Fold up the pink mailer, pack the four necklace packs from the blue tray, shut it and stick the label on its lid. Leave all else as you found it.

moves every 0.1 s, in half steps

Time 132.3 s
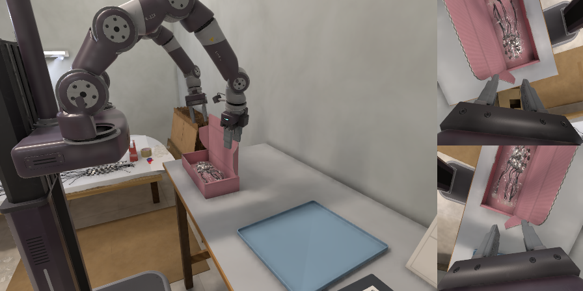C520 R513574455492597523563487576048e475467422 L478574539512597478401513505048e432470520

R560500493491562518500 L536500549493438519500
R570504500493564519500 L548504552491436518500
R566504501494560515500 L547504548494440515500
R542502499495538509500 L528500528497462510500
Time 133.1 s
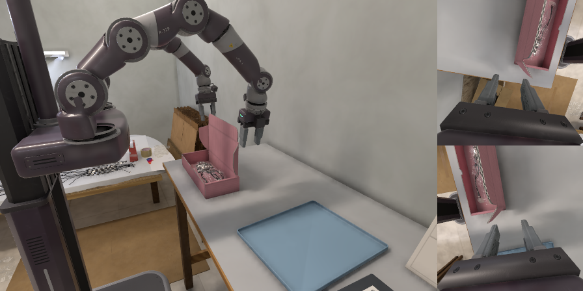C520 R528574455490597522591500540048e484475422 L487575550509597478409500459048e438480527

hold
R499500502 L502498499
R499500502 L502498499
hold
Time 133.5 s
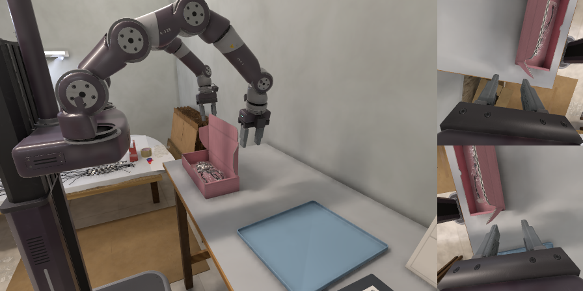C520 R528575456490597522591500540048e484476422 L488575551510597478409500460048e438481527

hold
hold
R485522494500502500500 L491522495500502500500
R476546489501504498500 L486546492501504498500
R480560490 L488562493
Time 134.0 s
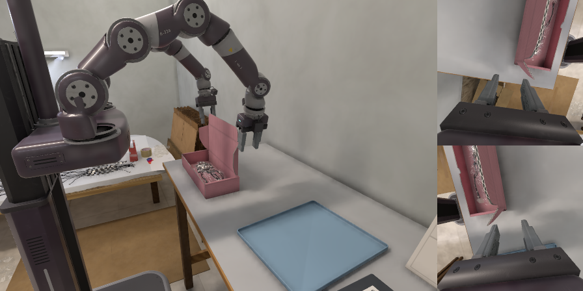C520 R526580455491597522592500539048e484477422 L487580550510597477408500461048e438483527

R488560497502502501508 L494560492499500498508
R474540514513500506500 L493540471489500495500
R455514527525500509500 L489514447478500490500
R448502532528500510500 L489500441472500488500
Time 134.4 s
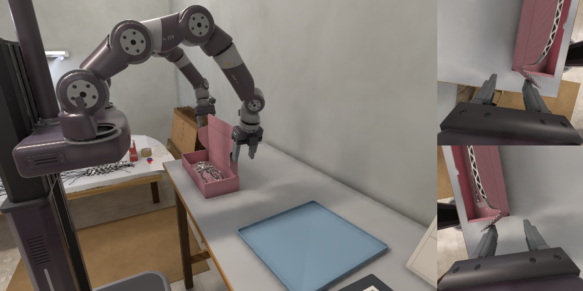C520 R520589458487594531592500539056e486481423 L486589544513594470408500461056e439487529

R454500531528500512500 L492498446472500488500
R468500533524500511500 L500500452476500489500
R480500534518500509488 L509500457481500493488
R485500531513500506500 L514500464487500494500
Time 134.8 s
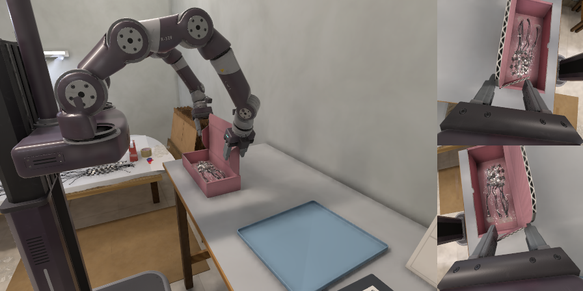C520 R513589465481587546592500539051e486483423 L486589534519587454408500462054e438489530

R489500526507500504479 L516498473493500496476
R497500518504500501500 L512498487
R506498508502500501480 L509498496498498499490
R508498502 L508498500500498500490
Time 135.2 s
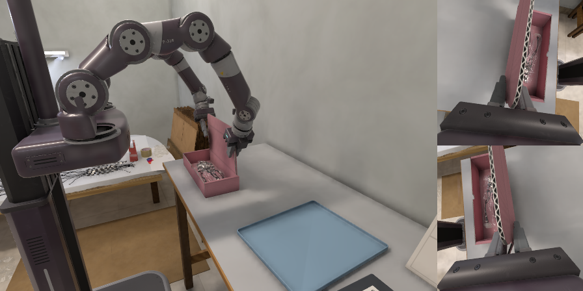C520 R513589469480585549592500539011e486485424 L489589531521585451408500461021e440490529

R506498502 L508498502500500500490
R502498501500500500497
hold
L498498499502500501497
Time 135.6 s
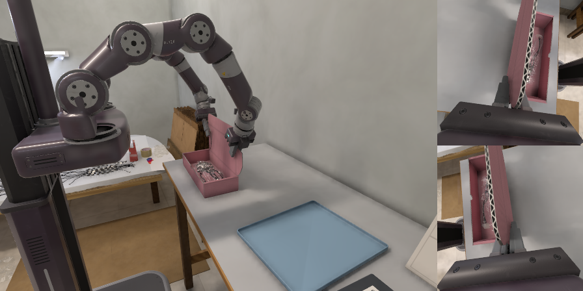C520 R514589470480585549592500538008e487486424 L490589531521584451408500462011e440491529

R497498497 L497498497
R489498493 L491498495501498498495
R480498490500500500525 L482498491501498498522
R474498489 L478498490500496500500
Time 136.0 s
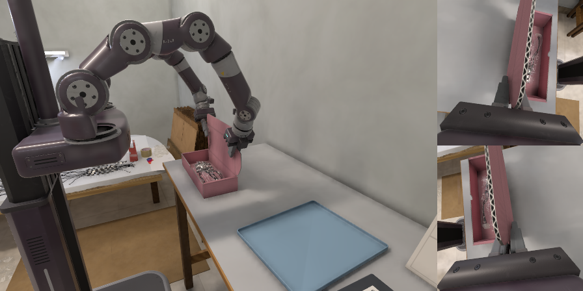C520 R512589469480585549592500538025e486485424 L488589531520585451407500463027e439490529

R476498487500500500525 L478498490500496500523
R480498490 L480498490500498500500
R482500491500498500518 L482498491500500500518
R487500494 L487498494
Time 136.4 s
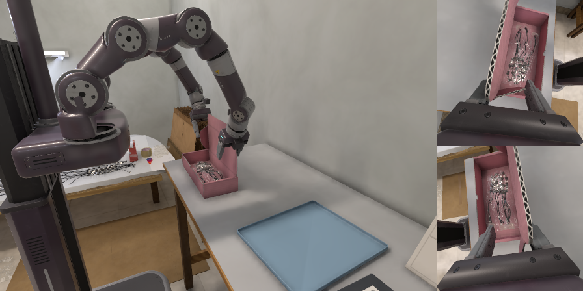C520 R508589467480585549592500539068e485483423 L484589529521585451408500461068e438487529

R496498491500500500500 L491498502501500498500
R510492470 L487492525503500497500
R521486446 L476488550503500497500
R526484434 L471484563503500497500
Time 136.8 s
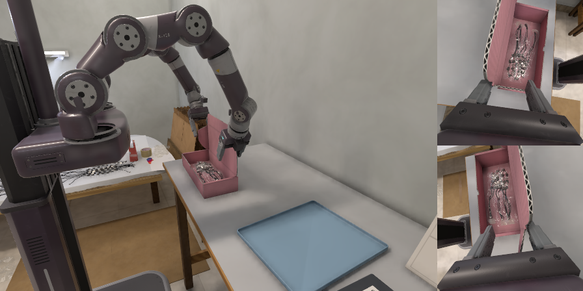C520 R510588461480585549592499539068e486481419 L481588534523585452408503461068e435486531

R525486436 L471486561503500497500
R515490460 L484490537
R504496485 L494496513
hold
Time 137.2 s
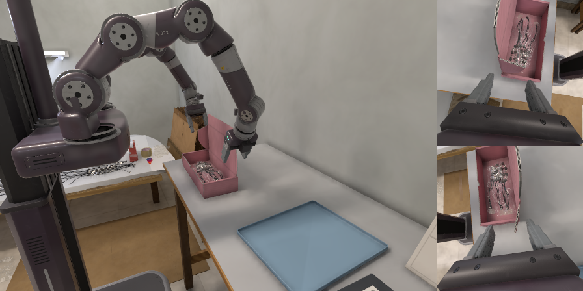C520 R513586453480585549592500539068e487480414 L477586543524585453408505461068e431487535

hold
hold
hold
L497496497
R497496497 L495496497
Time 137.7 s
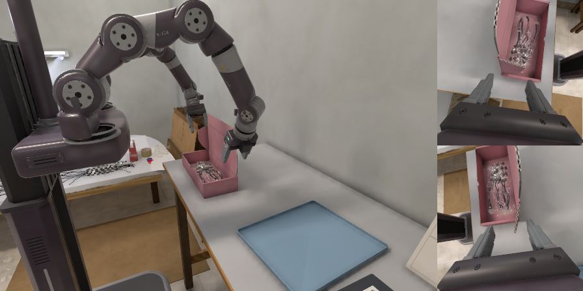C520 R513586453480585549592500539068e487480414 L477586543524585453408504461068e431487535

hold
hold
hold
R509456473500500500488
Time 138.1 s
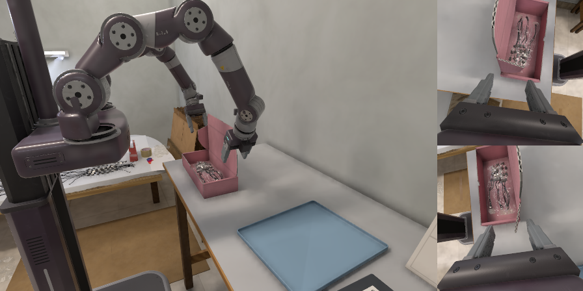C520 R513586452480585549592500539068e487480414 L477586543524585453408504461068e431486535

R518420455499496498466
R511434466495476486500
R501472488490452475500
R498492501488440468500
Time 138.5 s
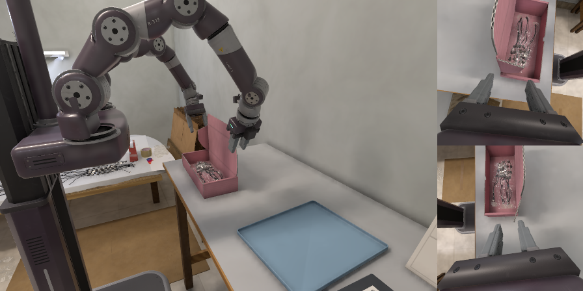C520 R515574446480588542584493554034e483472411 L477586542524585453408505461068e431486535

R499492504487440465500
R499492504487440465500
R497492503487440465500 L499498496500500500512
R499492502487440465500 L503502488498502501500
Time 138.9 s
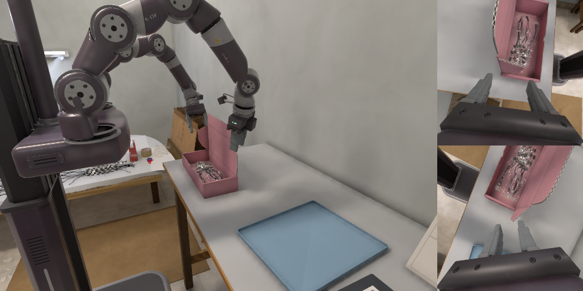C520 R516573447489596526548482586034e478467416 L477586543524585453408504461080e431486535

R501492502488440468500 L507508481497502503500
R499496502494436476500 L510512478497502503500
R499500502498434483500 L513512476499504504500
R500500500499434487500e499504504 L513506468499502502500e521500491
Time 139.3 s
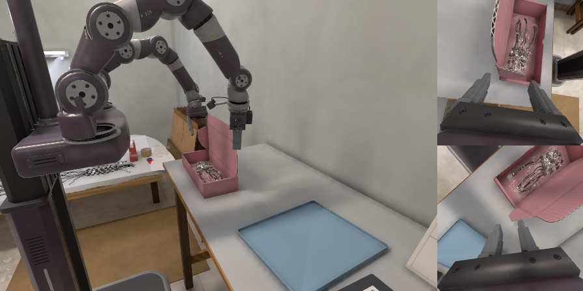C520 R516573448497598518500482598034e474465419 L479589539520585451407501463080e434489534

R498500499501432488500 L515500459
R498500499501432488500 L514498454
R498502499502432486500 L513498458
R498502501501432488500 L507496473
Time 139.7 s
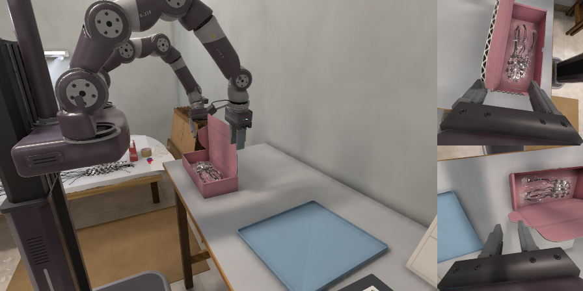C520 R516573449498598517451484586034e474466419 L482589530520585451407501463080e438487530

R498500501501430488500
R498500501501432488500
R498500501503432488500
R498500501503432490500
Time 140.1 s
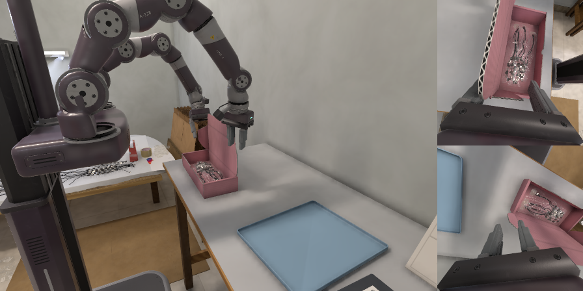C520 R516574449497599517414489550034e474467420 L483589529520585451407501463080e438486529

R496500501503432490500
R496500501503432490500
R498498501502436492500
R498500499500458494500
